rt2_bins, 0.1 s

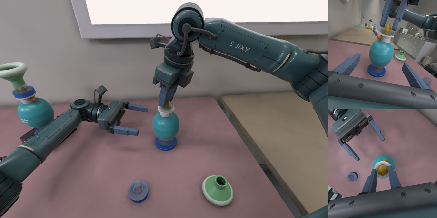R 471 -145 186, 20 15 -97, 63 -78 1, 28. L 508 -67 98, -45 -89 -7, -89 45 2, 110. Base. Camera 113 -26 431, 77 -24 -59, -30 -95 0

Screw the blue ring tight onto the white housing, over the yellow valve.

0 128 128 128 128 128 128 190 128 128 128 128 128 128 0 128 128 128
